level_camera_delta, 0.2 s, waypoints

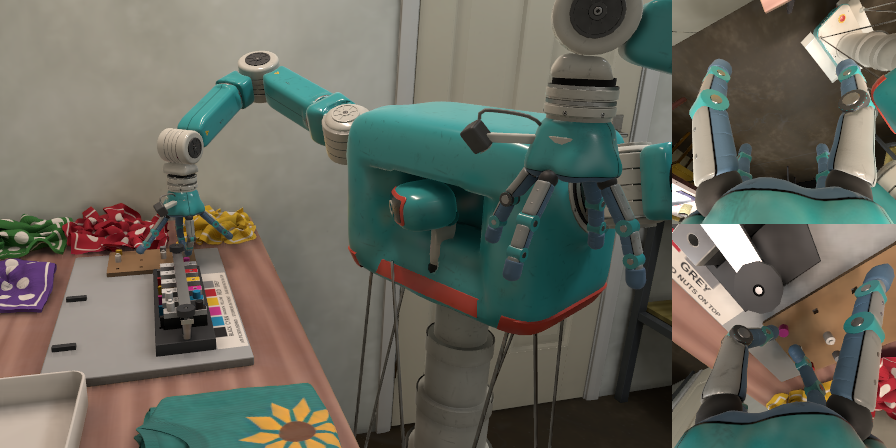R -302 427 1161, 0 100 -1, -50 1 86, 20, tips 0 -17 123, 92 0 112, 0 17 123, -96 0 108. L 216 187 524, 0 100 -1, -64 1 77, 126, tips 0 73 123, 73 0 123, 0 -73 123, -73 0 123. Base. Camera 488, 1 30 95, 100 -3 0

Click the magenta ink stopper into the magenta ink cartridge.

R500509500500500500499t500500500i504500496m500500500r500500500 L500500500 B500500500
